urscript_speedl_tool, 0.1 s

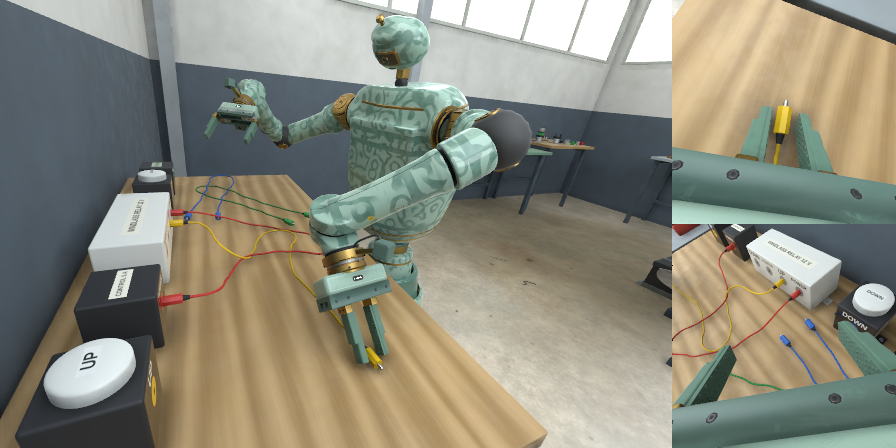R -304 156 920, -14 57 -81, -99 -1 16, 110. L 86 351 343, 35 73 -59, -86 -1 -51, 26. Base. Camera 369, 4 40 92, 100 -10 0

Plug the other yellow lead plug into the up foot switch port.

speedl(in_tool([0.000, 0.000, 0.000, 0.00, 0.00, 0.00]), a=5) # right
rq_move(0) # right
speedl(in_tool([0.000, 0.000, 0.000, 0.00, 0.00, 0.00]), a=5) # left
rq_move(254) # left
set_base([0.000, 0.000, 0.00])
